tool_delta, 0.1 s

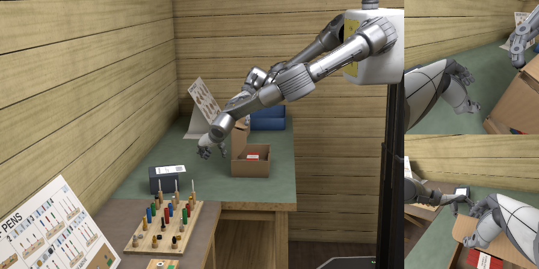R 120 508 1912, 6 79 -61, -98 17 11, 55, tips 13 15 134, 25 86 136, 7 86 135, -11 87 131. L 28 619 1874, 31 82 48, 85 -1 -52, 55, tips 13 -15 134, 25 -86 136, 6 -86 135, -11 -87 131. Base. Camera 720, -1 27 96, 100 5 0

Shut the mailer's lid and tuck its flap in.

R499502503509503502499t500502500i500500500r500500500 L498496530495495509499t500500500i500500500r500500500 B500500500
